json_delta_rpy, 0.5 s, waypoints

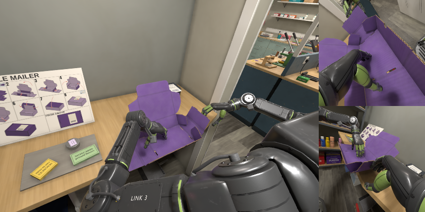R 442 -131 949, -8 49 -87, 57 74 37, 49, tips 15 15 124, 22 79 125, 4 79 125, -13 80 121, -28 81 109. L 459 168 875, 8 -2 -100, -19 98 -3, 96, tips 15 11 123, 21 -106 124, 4 -106 126, -13 -107 121, -28 -104 102. Base. Camera 8 404 1454, 73 -37 -58, -39 -91 10

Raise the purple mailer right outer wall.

{"right": {"position": {"x": 19.3, "y": 30.3, "z": 17.5}, "rotation": {"roll": -7.7, "pitch": -8.3, "yaw": 17.4}, "thumb": {"thumb_x": 0.1, "thumb_y": -0.1, "thumb_z": 0.0}, "index": {"index_x": -0.9, "index_y": 2.2, "index_z": -0.1}, "middle": {"middle_x": 0.0, "middle_y": 0.1, "middle_z": 0.0}, "ring": {"ring_x": 0.0, "ring_y": -0.2, "ring_z": 0.0}}, "left": {"position": {"x": -3.9, "y": 1.2, "z": -11.6}, "rotation": {"roll": 1.0, "pitch": 1.1, "yaw": -0.3}, "grip": 0.92, "thumb": {"thumb_x": 1.5, "thumb_y": -3.0, "thumb_z": 0.7}, "index": {"index_x": 0.2, "index_y": 0.5, "index_z": 0.0}, "middle": {"middle_x": 1.0, "middle_y": 6.0, "middle_z": 1.1}, "ring": {"ring_x": 0.3, "ring_y": -0.7, "ring_z": -0.3}, "little": {"little_x": 0.0, "little_y": -0.1, "little_z": 0.1}}, "base": {"forward": -0.1, "left": -0.1, "turn_left": 0.0}}
